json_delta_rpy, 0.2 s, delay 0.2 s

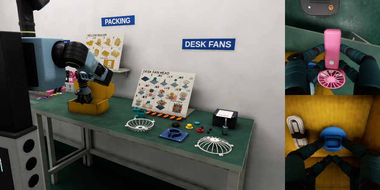R 501 34 36, 13 0 -99, 0 100 0, 31, tips 19 -22 131, 19 25 131, -19 6 130, -19 -6 130. L 324 141 167, 0 0 -100, 0 100 0, 22, tips 19 19 131, 19 -20 131, -19 -20 131, -19 18 131. Base. Camera -690 -818 455, 91 33 -24, 34 -94 0

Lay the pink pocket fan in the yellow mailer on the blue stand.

{"right": {"position": {"x": -0.8, "y": 0.3, "z": -0.3}, "grip": 0.36, "thumb": {"thumb_x": 0.0, "thumb_y": -4.7, "thumb_z": 0.2}, "index": {"index_x": 0.0, "index_y": 5.0, "index_z": 0.3}, "middle": {"middle_x": 0.0, "middle_y": 4.7, "middle_z": 0.4}, "ring": {"ring_x": 0.0, "ring_y": -4.8, "ring_z": 0.4}}, "left": {"grip": 0.07}}
